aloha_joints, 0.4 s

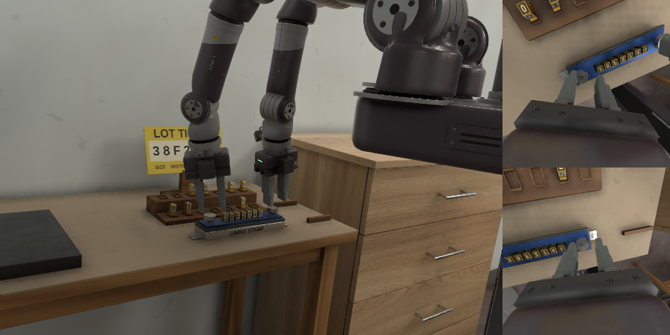R joints -19 53 22 101 -60 14 -80, 394 -123 856, 2 -21 -98, -37 -91 19, 34. L joints -14 66 8 86 32 25 110, 465 38 853, -8 -21 -97, -81 -56 19, 34. Torso joints 816. Base. Camera -81 825 1147, 49 -85 -21, -85 -52 10
[-0.244, 1.147, 0.141, 1.503, 0.555, 0.433, 1.918, 0.37, -0.332, 0.925, 0.381, 1.758, -1.039, 0.242, -1.401, 0.36, 0.816, 0.000, 0.000, 0.000]

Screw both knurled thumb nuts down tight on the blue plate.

[-0.340, 1.153, 0.109, 1.540, 0.059, 0.339, 2.477, 0.37, -0.219, 1.141, -0.052, 2.025, -0.405, 0.043, -2.140, 0.36, 0.816, 0.000, 0.000, 0.000]
